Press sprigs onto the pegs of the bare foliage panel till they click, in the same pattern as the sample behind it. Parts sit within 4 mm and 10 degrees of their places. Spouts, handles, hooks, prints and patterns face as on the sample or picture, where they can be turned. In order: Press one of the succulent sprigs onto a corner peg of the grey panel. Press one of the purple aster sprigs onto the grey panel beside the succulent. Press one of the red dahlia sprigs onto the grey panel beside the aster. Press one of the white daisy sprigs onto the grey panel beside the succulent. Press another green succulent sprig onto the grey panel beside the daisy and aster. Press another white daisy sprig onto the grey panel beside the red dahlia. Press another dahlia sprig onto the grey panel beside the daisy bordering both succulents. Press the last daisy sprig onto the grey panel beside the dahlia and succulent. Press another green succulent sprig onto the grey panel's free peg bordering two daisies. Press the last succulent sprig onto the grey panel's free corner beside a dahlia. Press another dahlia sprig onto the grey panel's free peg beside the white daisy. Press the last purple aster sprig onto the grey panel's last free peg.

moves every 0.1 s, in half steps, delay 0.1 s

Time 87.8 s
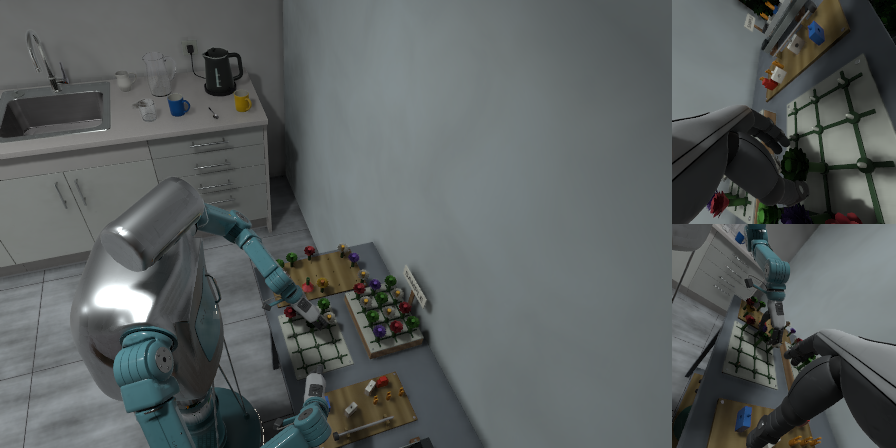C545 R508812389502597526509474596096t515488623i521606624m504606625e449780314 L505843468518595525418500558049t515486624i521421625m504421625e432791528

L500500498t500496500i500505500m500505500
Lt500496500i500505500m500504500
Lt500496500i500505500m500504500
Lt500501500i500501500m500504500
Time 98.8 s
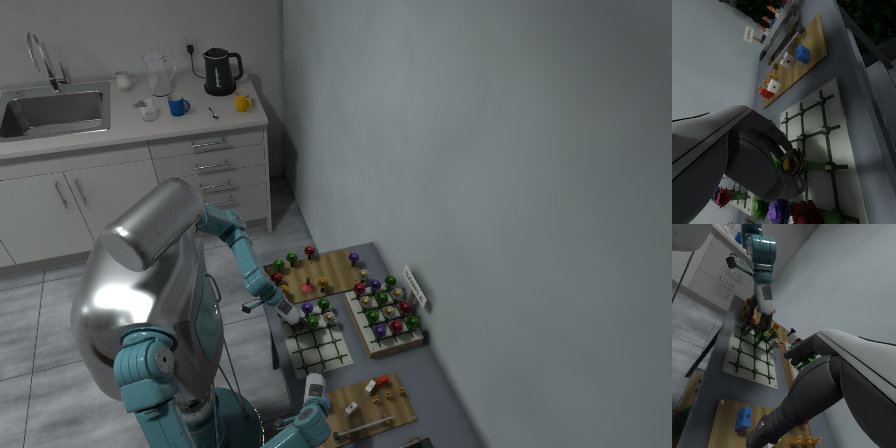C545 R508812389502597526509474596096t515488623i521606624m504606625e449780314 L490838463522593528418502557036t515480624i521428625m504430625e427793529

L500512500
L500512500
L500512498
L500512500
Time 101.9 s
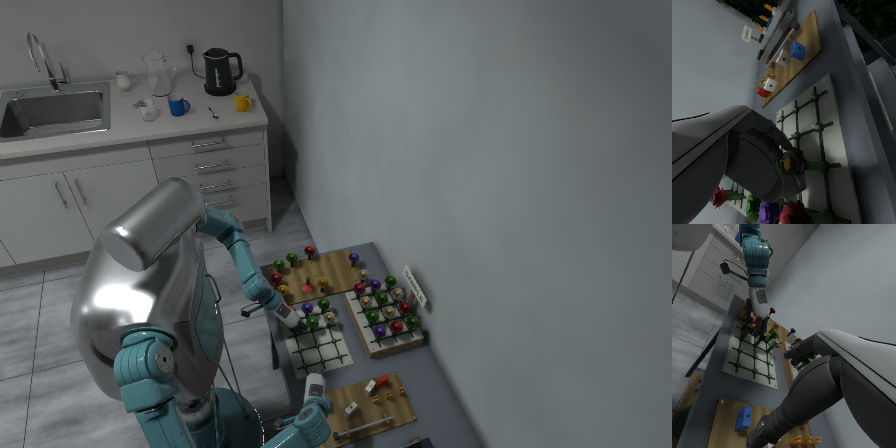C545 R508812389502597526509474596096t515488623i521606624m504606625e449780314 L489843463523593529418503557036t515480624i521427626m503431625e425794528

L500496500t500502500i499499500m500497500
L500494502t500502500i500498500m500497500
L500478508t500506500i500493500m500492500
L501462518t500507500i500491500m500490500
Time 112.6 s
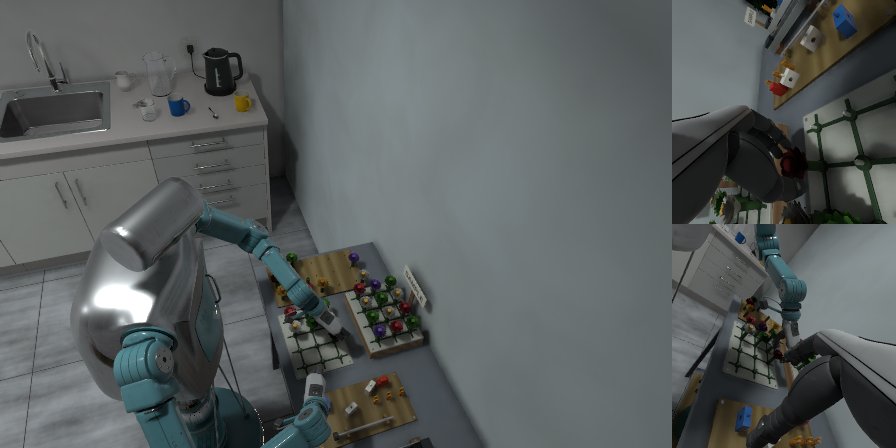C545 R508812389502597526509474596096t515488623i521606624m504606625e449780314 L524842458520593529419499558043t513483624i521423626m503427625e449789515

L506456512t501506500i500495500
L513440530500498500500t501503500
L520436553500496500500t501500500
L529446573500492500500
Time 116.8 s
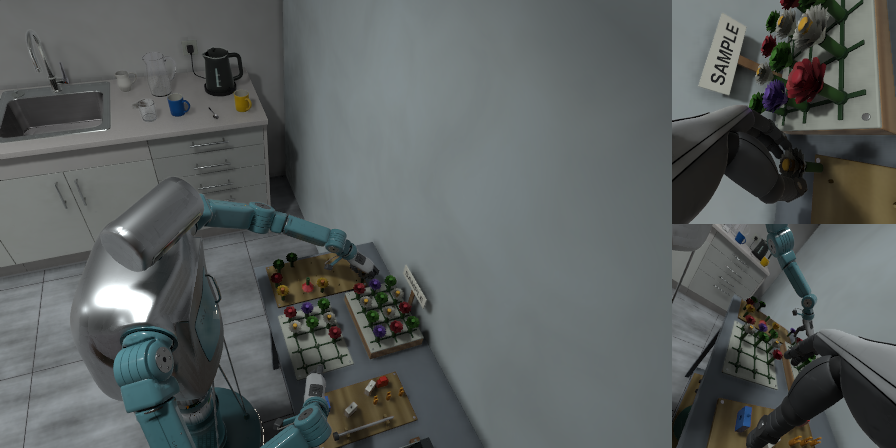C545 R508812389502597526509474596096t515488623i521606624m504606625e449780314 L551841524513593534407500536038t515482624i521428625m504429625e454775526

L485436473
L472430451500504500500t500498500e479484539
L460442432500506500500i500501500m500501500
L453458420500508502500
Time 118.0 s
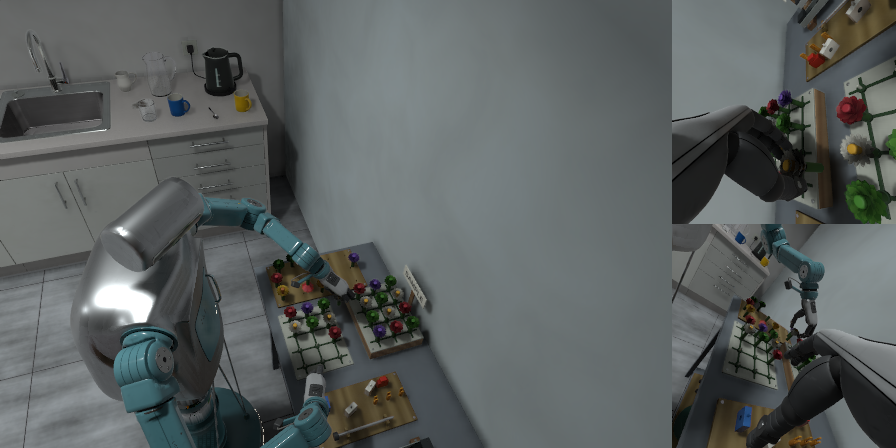C545 R508812389502597526509474596096t515488623i521606624m504606625e449780314 L524823478519593531414500551037t515482625i521429626m504430625e446781529

L447520408500510502500
L451530414500510502500
L461544430
L470554449500504500500
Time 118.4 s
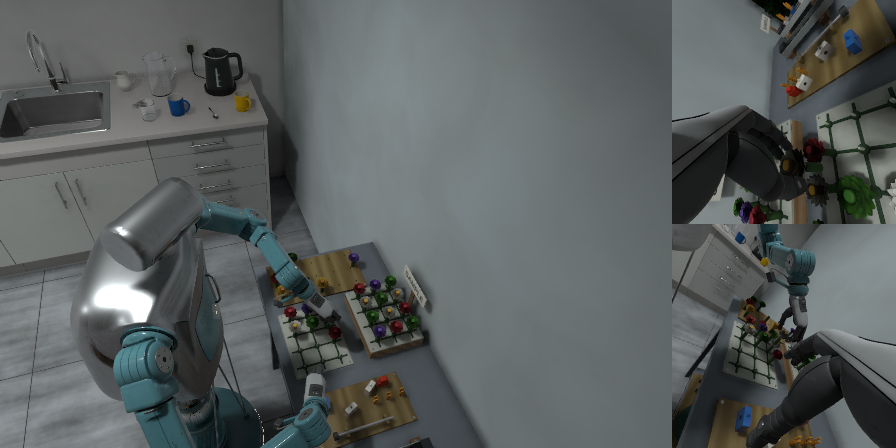C545 R508812389502597526509474596096t515488623i521606624m504606625e449780314 L513828459520593530418500557037t515481625i521429626m504430625e446787520

L483550471
L492540490
L498522498
L500506500
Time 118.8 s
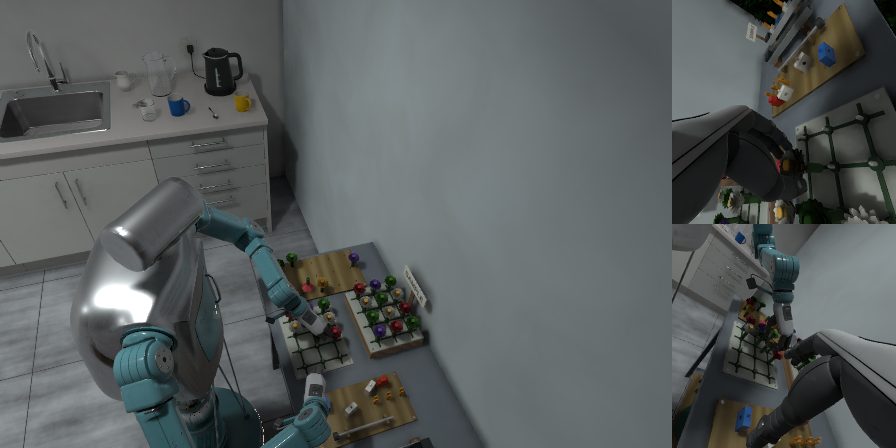C545 R508812389502597526509474596096t515488623i521606624m504606625e449780314 L509838453520593530418499558038t515482625i521428626m504429625e444791517

hold
L500500500
L500500500498500500500
L500502500494500502500
L500504500492500502500
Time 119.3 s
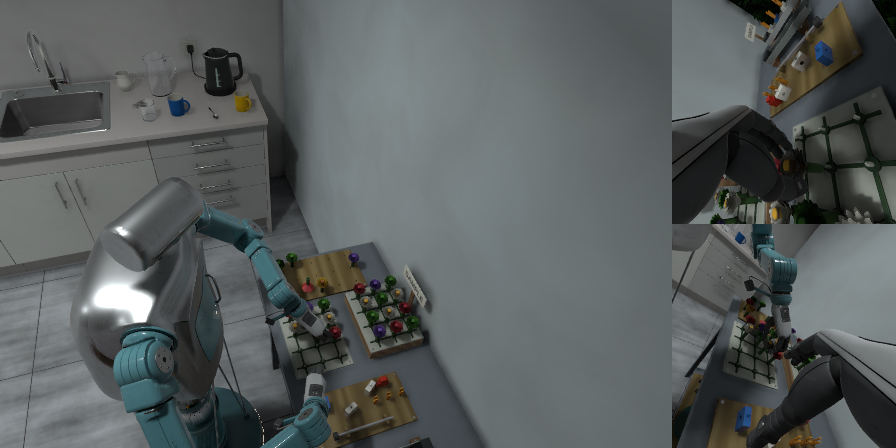C545 R508812389502597526509474596096t515488623i521606624m504606625e449780314 L509838453520594528418500558039t515483625i521428626m504429625e444791517

L500508500494500502500
L498510500
L498512500
L500512500
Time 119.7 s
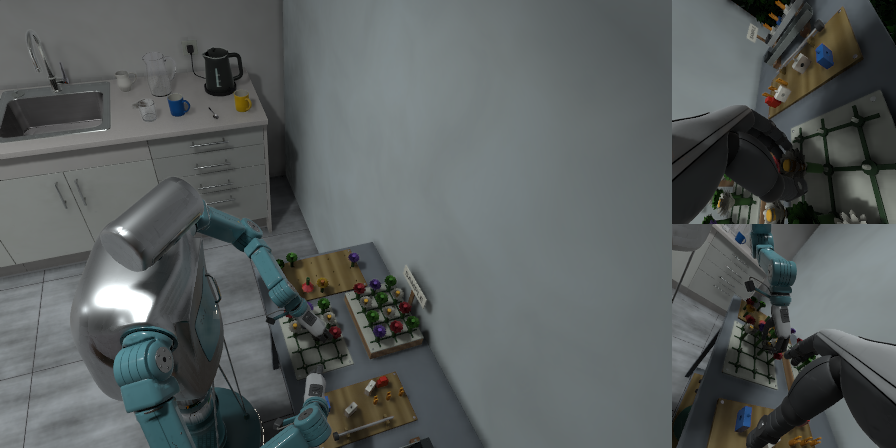C545 R508812389502597526509474596096t515488623i521606624m504606625e449780314 L509840453519595525418501558039t515483625i521428626m504429625e443792518

L500512500
L500510500
L500510500
hold
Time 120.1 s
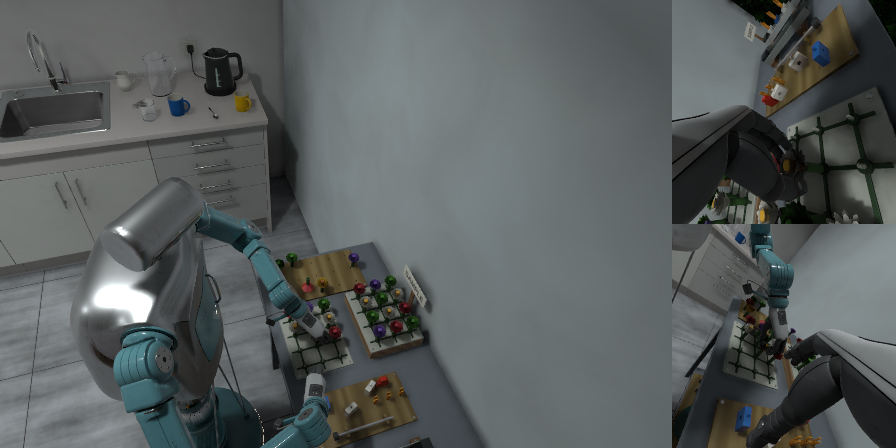C545 R508812389502597526509474596096t515488623i521606624m504606625e449780314 L509842453519595525418501558039t515483625i521428626m504429625e442792517

hold
hold
L500502498t501490499i499506499m500503500
Lt501483497i499511498m501505499
L500504500t502475494i499516496m501508498
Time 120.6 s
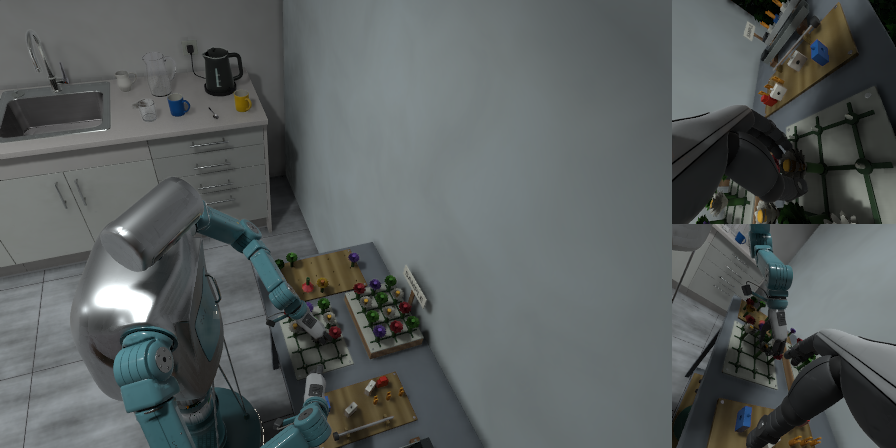C545 R508812389502597526509474596096t515488623i521606624m504606625e449780314 L509843453519595525418501558038t515482625i521428626m504429626e442792517

L500508500t503471492i500518495m501509497
L498514500t504469491i499519494m500510497
L498518500t504466489i499521493m500512496
L498522502
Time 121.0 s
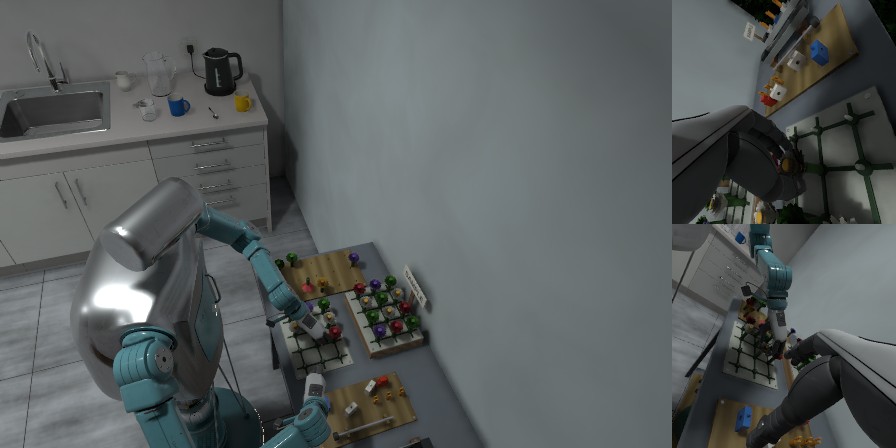C545 R508812389503597526509474596096t515488623i521606624m504606625e449780314 L509843453520595525418502558036t513481624i521430625m504430625e442793517

Lt506466490m501511497
L498518502t505466490m501511496
L500504502
L498492502
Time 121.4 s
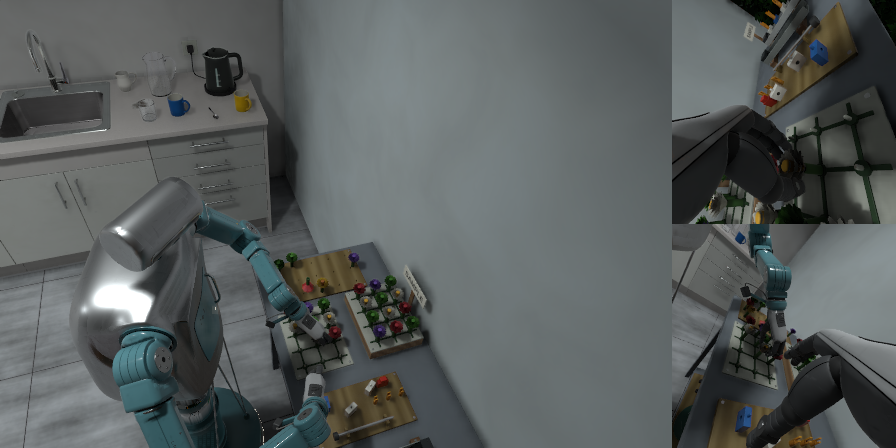C545 R508812389503597526509474596096t515488623i521606624m504606625e449780314 L509844453520595525418502558036t512482624i520430625m503430625e442793517

L500490502
hold
hold
hold
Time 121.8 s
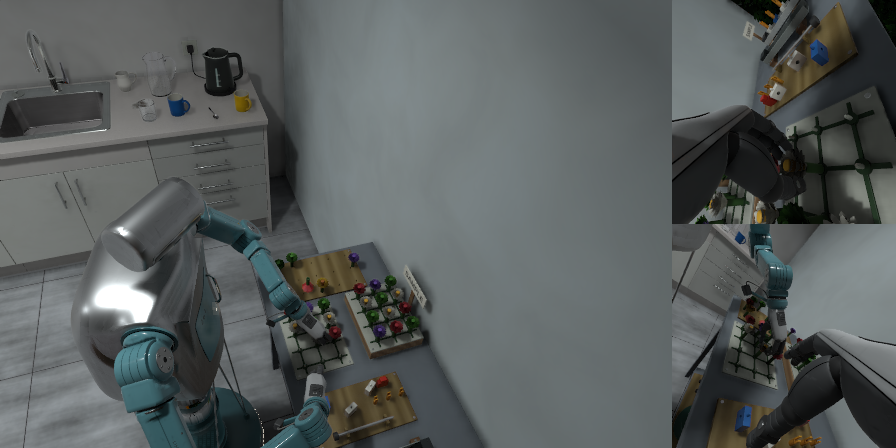C545 R508812389502597526509474596096t515488623i521606624m504606625e449780314 L509843453519595525418501558035t514481624i521430625m503431625e442793517

hold
L500496498t501483497i500511498m501505499
L500498498t499500500i500499500m500499500
Lt500501500
L498498500t500501500i499498500m500498500
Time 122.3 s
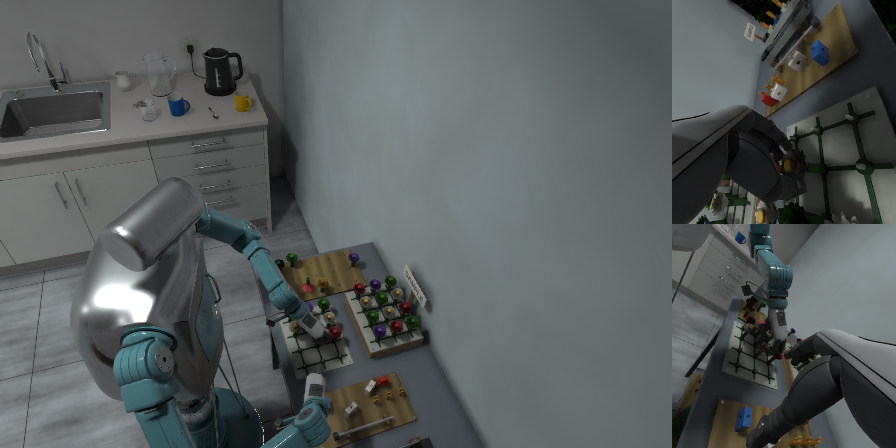C545 R508812389502597526509474596096t515488623i521606624m504606625e449780314 L509843453520595525418502558038t514483625i521428625m504431625e442793517

L498498500t500501500i500498500m500497500
L498496502t500502500i500497500m500496500
L498480506t501507499i500492500m500491500e506490512
L491464516500498500500t501506500i500492500m500491501e503484524
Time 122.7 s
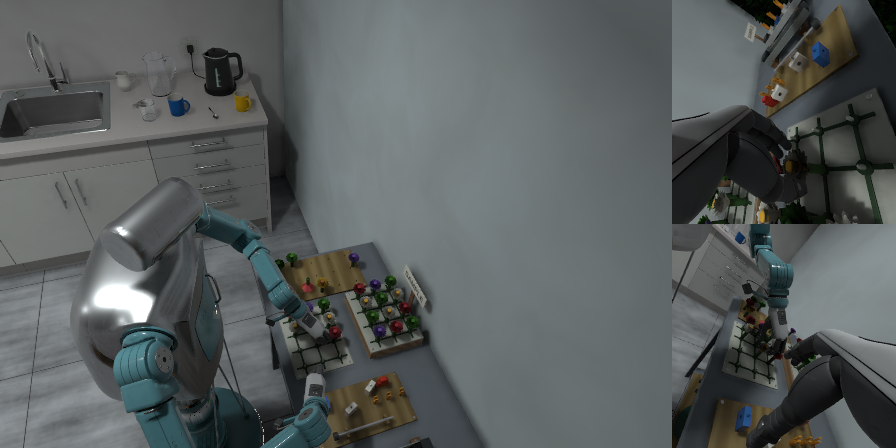C545 R508812389502597526509474596096t515488623i521606624m504606625e449780314 L509840453519595525418502558045t514485624i521425625m504426625e442792518

L479460539500496500500t501503500m500493500
L468466565500492502500
L459480583500488502500
L455492588500488502500
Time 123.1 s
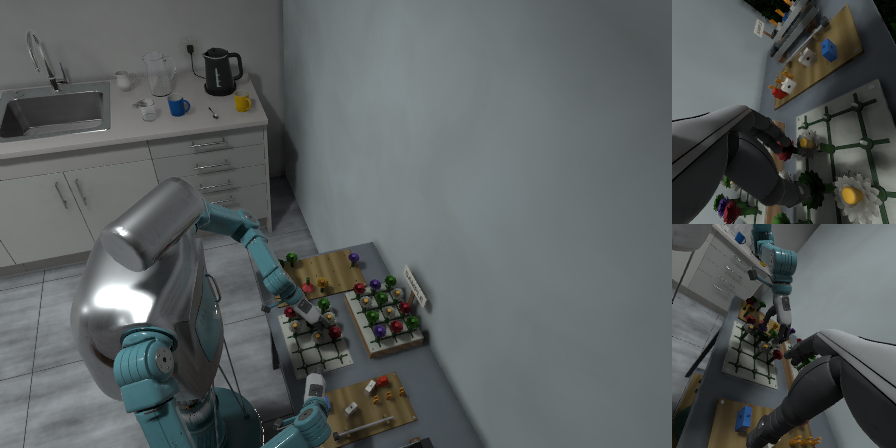C545 R508812389502597526509474596096t515488623i521606624m504606625e449780314 L503833466518595526415501553054t515488624i521419625m504419625e437787529

L453500590500486500500
L453500590500484500500
L455500590500484502500
L455500590500484502500e444444560
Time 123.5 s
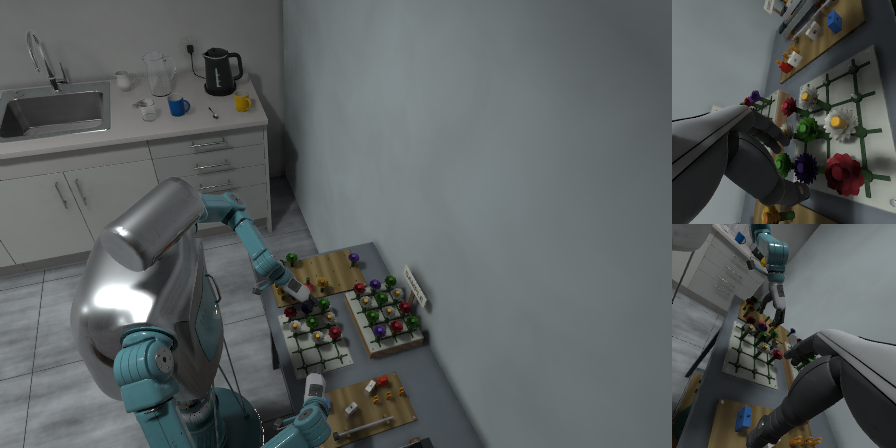C545 R508812389502597526509474596096t515488623i521606624m504606625e449780314 L492833486514595527410501544054t515488624i521419625m504419625e423780544

L455502590500484502500
L455502590500484502500
L455502590500484502500
L453500590500484500500
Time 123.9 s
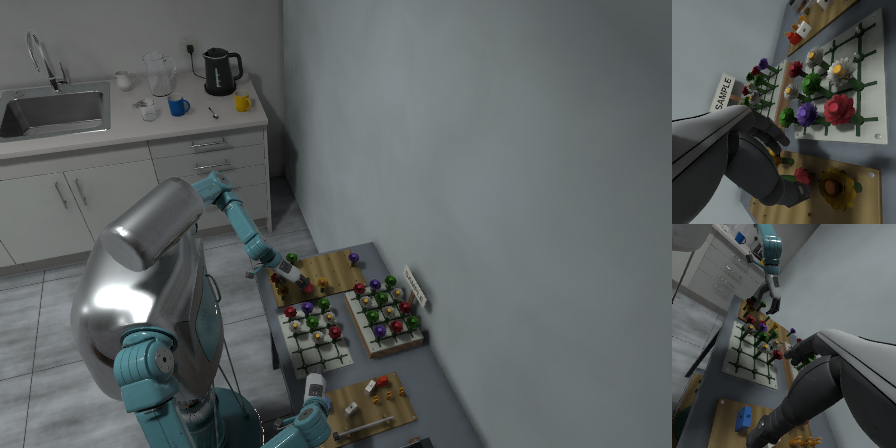C545 R508812389502597526509474596096t515488623i521606624m504606625e449780314 L482833505510595528405501533054t515488624i521419625m504419625e411766554

L453502590500486500500
L455504588500486502500
L459504581500488502500
L465504569500492500500
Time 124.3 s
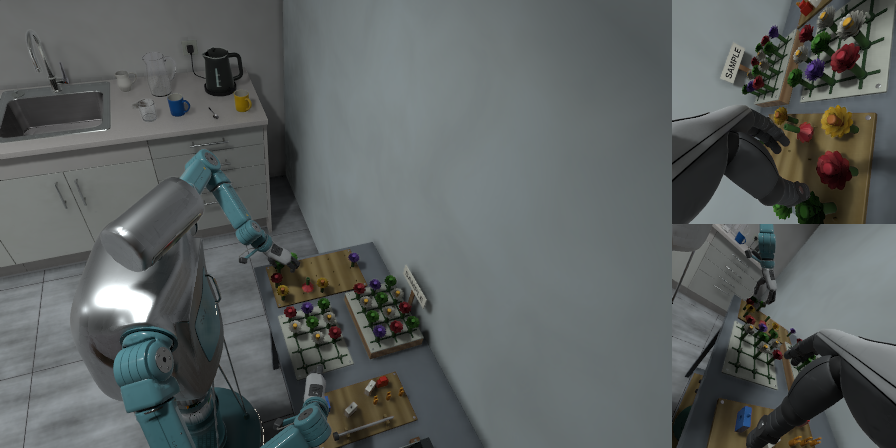C545 R508812389502597526509474596096t515488623i521606624m504606625e449780314 L473834524507596528403500523054t515488624i521419625m504419625e402748560

L474508551500494500500
L483510533
L491508518
hold
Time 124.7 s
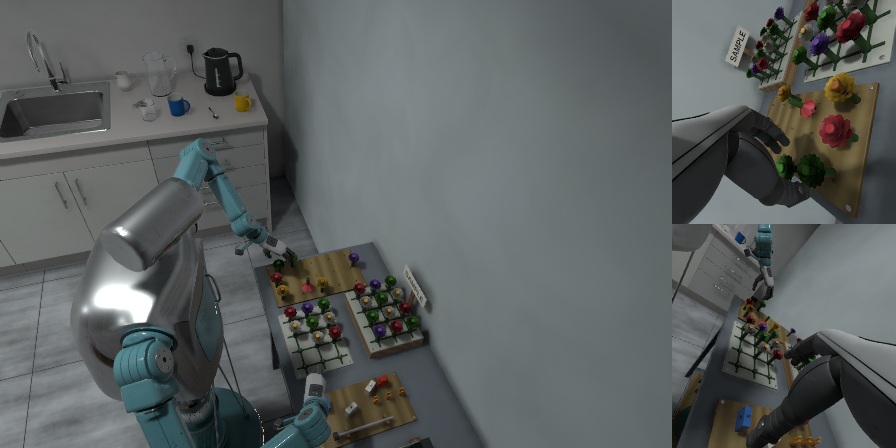C545 R508812389502597526509474596096t515488623i521606624m504606625e449780314 L469835532506596528402501520054t515488624i521419625m504419625e401741561

hold
hold
L502510500500500502500
L502524500
L502532502
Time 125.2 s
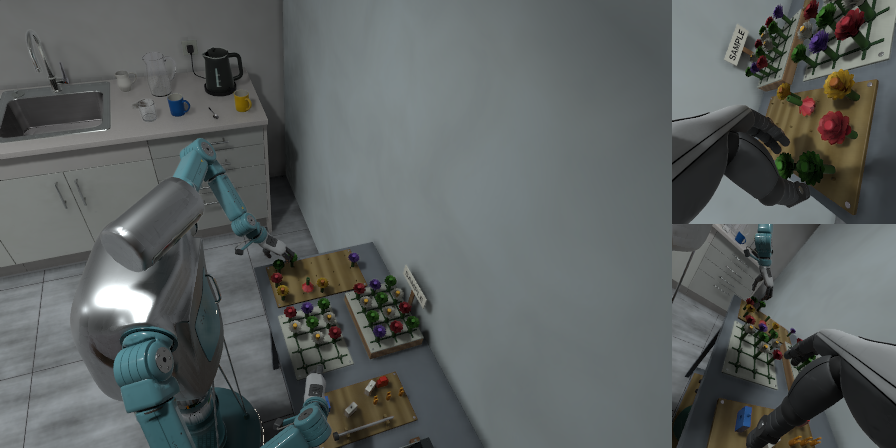C545 R508812389502597526509474596096t515488623i521606624m504606625e449780314 L469837532506596528402500520054t515488624i521419625m504419625e401744561

L500534500t500495500i500503500m501502500
L500526500t500493500i500505500m501505500
L500518500i500505500
Lt500495500i500505500m500504500
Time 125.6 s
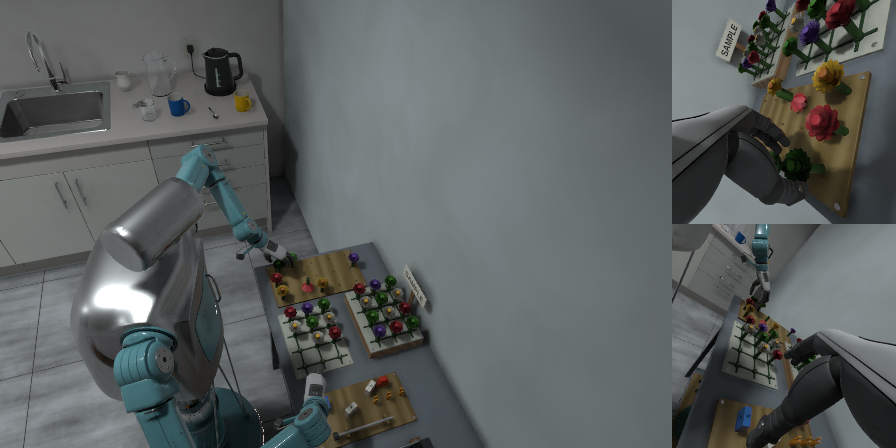C545 R508812389502597526509474596096t515488623i521606624m504606625e449780314 L469843532505596529402499520047t515484624i521422625m504422625e401749560

Lt500496500i500505500m500504500
L500500500t500496500i500505500m500504500
Lt500501500i500501500m500504501
Li500499500m500504501
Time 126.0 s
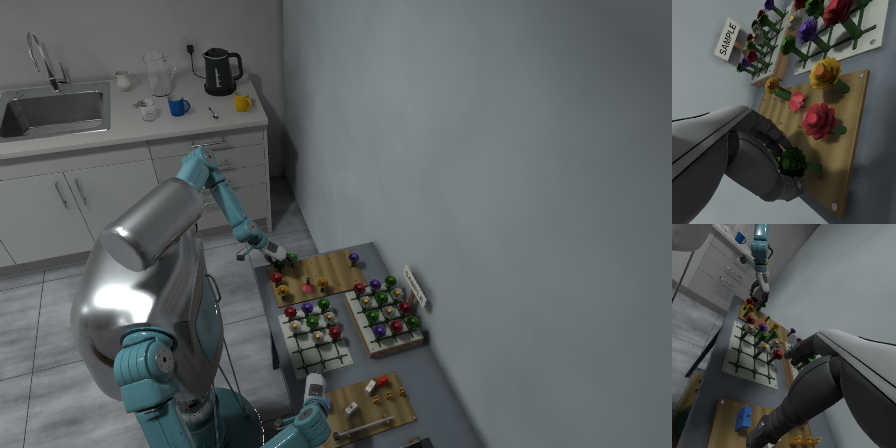C545 R508812389502597526509474596096t515488623i521606624m504606625e449780314 L469844532505596529402500520040t515481625i521426626m504426625e401749560

Lt501496499i500503499m500499500
Lt501491499i500506499m500500499
L500492502t501494499i500504499m500499499
L500482502t500496500i500503500
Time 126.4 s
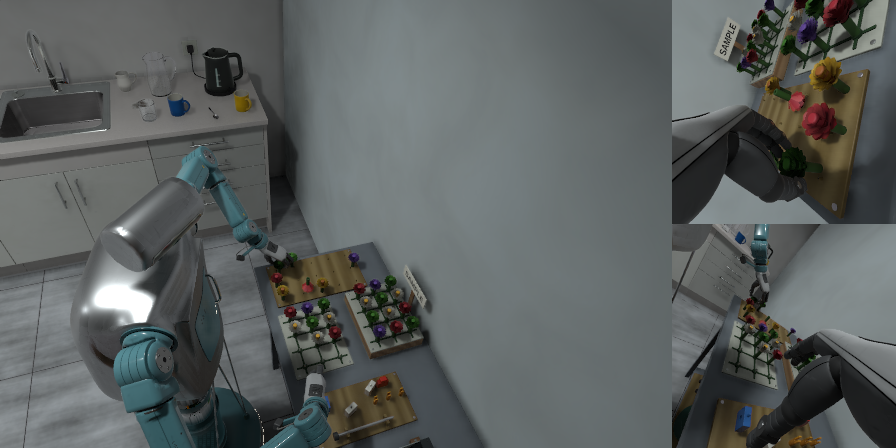C545 R508812389502597526509474596096t515488623i521606624m504606625e449780314 L469844532505596529402499520038t515480624i521427625m504427625e401748560

L500466498500500498500m500501500
L502452490
L509438472500502500500
L516430451500506500500t500498500i500502500
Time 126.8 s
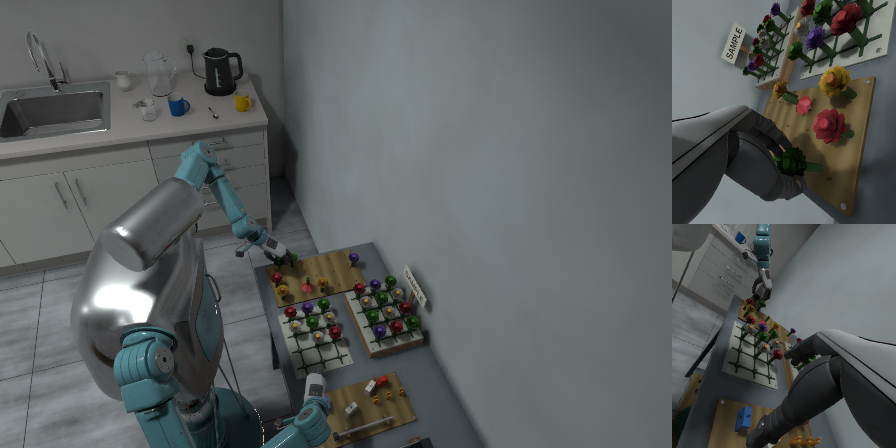C545 R508812389502597526509474596096t515488623i521606624m504606625e449780314 L469835531506596529402500520038t515480625i521427625m504427625e401742561

L523440429500508500500
L527458413500510500500
L530474405500514500500t500496499i500503499m500501500
L530486403500516500500e541592477
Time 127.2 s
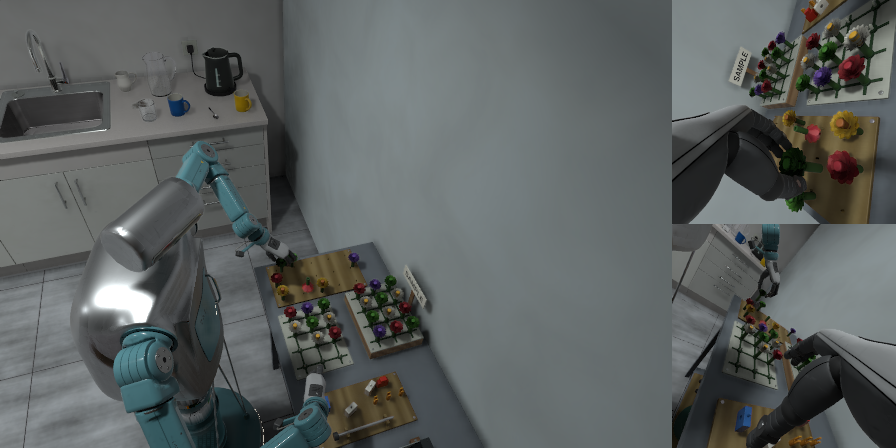C545 R508812389502597526509474596096t515488623i521606624m504606625e449780314 L474824515508596528404500527038t515480625i521427626m504427625e404752559

L530494401500516500500e551596468
L532498401500516500500
L532500401498516500500
L532500401500516500500
